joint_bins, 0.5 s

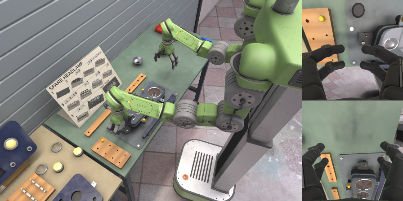R joints 12 -25 84 47 130 134 -47, 466 -280 136, -1 0 -100, -97 26 0, 114, tips 18 -65 147, 18 65 147, -18 65 147, -18 -65 147. L joints 5 -2 64 40 44 -125 111, 549 242 108, 1 0 -100, -29 -96 -1, 30, tips 18 23 130, 18 -23 130, -18 -23 130, -18 23 130. Torso joints 812. Base. Camera 213 749 1094, 20 -58 -79, -94 -33 0

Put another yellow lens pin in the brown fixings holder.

128 129 128 128 128 128 128 230 128 128 128 128 128 128 128 128 128 128 128 128 89 46 178 165 134 118 170 60 128 128 128 128 128 128 128 128 128 128 128 128 128 128 128 128
